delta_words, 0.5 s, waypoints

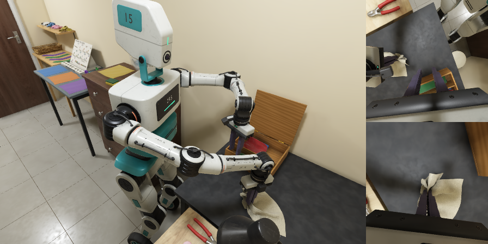R 306 848 571, -3 100 0, 96 2 29, 3. L 251 690 744, 0 100 0, -53 -1 85, 34. Base. Camera 883, 0 58 82, 100 0 0

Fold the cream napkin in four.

R left 38 away 28 cw 6 tipright 1 L right 31 down 3 away 24 B500500500
